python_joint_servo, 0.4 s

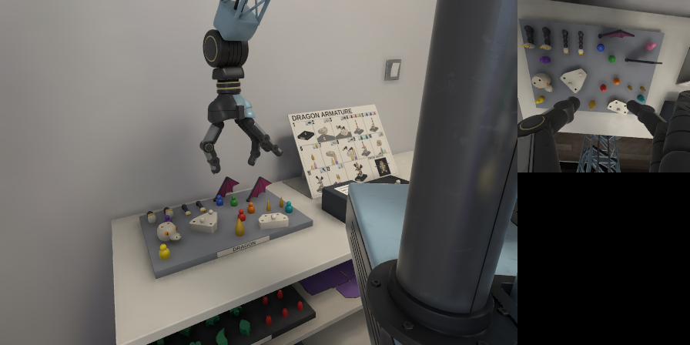R joints -51 30 -1 106 0 44 100, 468 488 185, 0 -1 -100, 64 -77 0, 82, tips 0 -54 176, 30 123 159, 0 51 178, -30 123 159. Torso joints 516. Camera -233 291 409, 93 17 -34, 17 -98 -4
arm.servo_j([-0.884, 0.525, -0.011, 1.854, 0.002, 0.766, 1.752])
arm.gripper.move(0.082)
arm.move_thumb(0.000, -0.054, 0.176)
arm.move_index(0.030, 0.123, 0.159)
arm.move_middle(0.000, 0.051, 0.178)
arm.move_ring(-0.030, 0.123, 0.159)
torso.move(0.516)

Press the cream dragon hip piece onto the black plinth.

arm.servo_j([-1.084, 0.573, -0.137, 1.842, 0.108, 0.734, 2.300])
arm.move_index(0.030, 0.125, 0.157)
arm.move_middle(0.000, 0.052, 0.178)
arm.move_ring(-0.030, 0.125, 0.157)
